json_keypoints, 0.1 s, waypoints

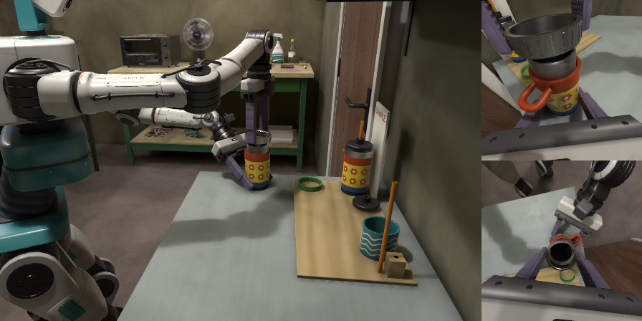R 582 -180 163, 0 0 -100, 82 57 0, 75. L 583 -187 18, 22 -79 -57, -96 -27 0, 73. Camera 75 -1028 489, 43 82 -38, 88 -47 -1
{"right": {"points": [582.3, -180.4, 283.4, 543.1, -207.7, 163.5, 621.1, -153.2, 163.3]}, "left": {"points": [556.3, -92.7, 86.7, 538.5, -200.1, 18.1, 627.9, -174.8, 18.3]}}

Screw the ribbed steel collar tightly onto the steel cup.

{"right": {"points": [582.4, -180.3, 280.4, 544.2, -206.8, 160.5, 620.1, -153.7, 160.4]}, "left": {"points": [555.5, -91.3, 85.4, 541.1, -198.8, 18.0, 624.8, -174.8, 18.2]}}
